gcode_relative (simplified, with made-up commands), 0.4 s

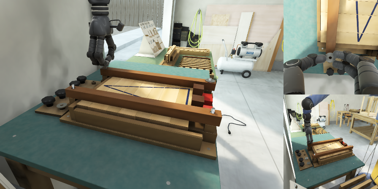R 893 -140 111, 0 0 -100, -26 97 0, 16, tips 0 -24 159, 15 15 160, -15 16 160. Base. Camera 416 316 310, 49 -74 -46, -83 -55 1

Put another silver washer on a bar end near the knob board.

G91 G1 X0.2 Y-0.1 Z-5.3 A0.0 B0.0 C0.0 S1.6
